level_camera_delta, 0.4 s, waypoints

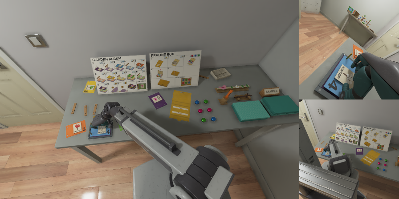R -313 837 353, 1 100 -4, -99 0 -11, 28, tips 16 15 107, 16 80 107, 6 36 86, -8 30 76, -18 31 69. Base. Camera 864, 0 82 57, 100 0 0

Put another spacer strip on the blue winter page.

R480460530500499500489t501508497i501493498m500500500r499501501l500501501 B501499500
